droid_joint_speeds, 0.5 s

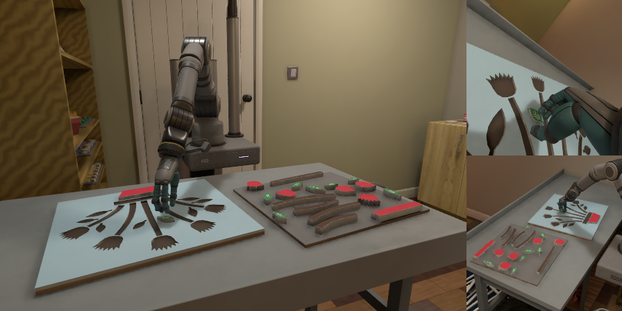R joints 21 38 -3 97 -31 10 41, 549 -223 47, 0 0 -100, 82 -57 0, 23, tips 12 22 104, 18 57 105, 3 57 105. Torso joints 523. Base. Camera 1215 -286 329, -92 31 -24, 33 94 -2

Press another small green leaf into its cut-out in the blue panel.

[0.02, -0.03, 0.03, 0.00, 0.01, 0.03, -0.02, 0.72, 0.000, 0.000, 0.000, 0.000, 0.000, 0.000, 0.002, 0.000, 0.000, 0.000, 0.000, 0.000, 0.000]
